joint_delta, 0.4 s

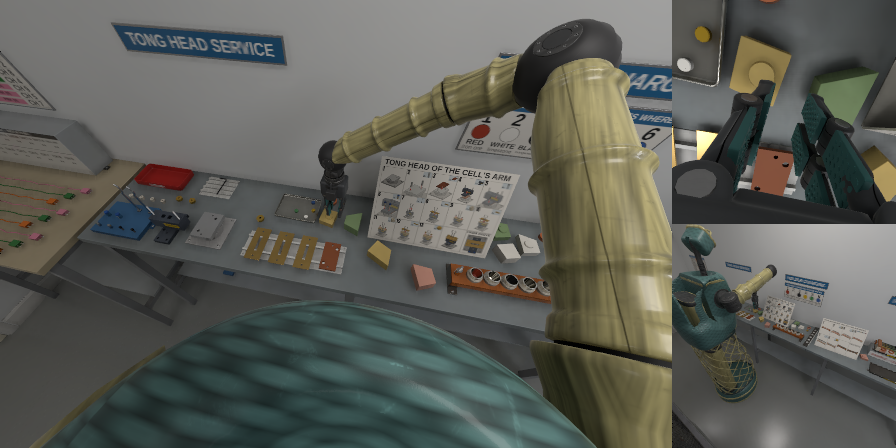R joints 107 2 49 95 -72 -52 83, 670 151 948, -1 -2 -100, -4 -100 2, 28. Torso joints 797. Base. Camera 121 17 1636, 57 14 -81, 23 -97 0

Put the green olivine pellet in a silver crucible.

R451412529367530465476500 T501 B500500500
